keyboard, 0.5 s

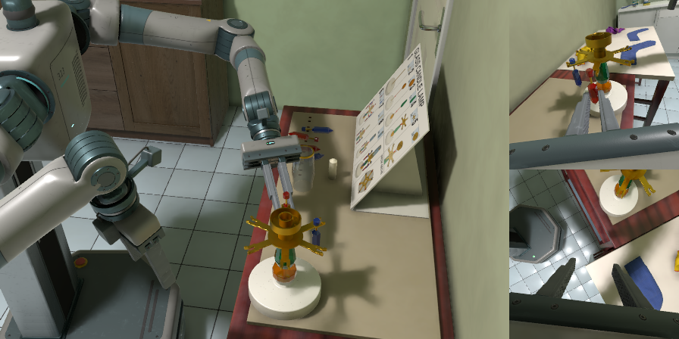R -191 742 664, 14 98 15, 69 1 -72, 75. L 45 847 909, 19 42 -89, -98 0 -21, 17. Camera 988, -1 63 78, 100 2 0

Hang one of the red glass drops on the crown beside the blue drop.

L> d1 s25 x4
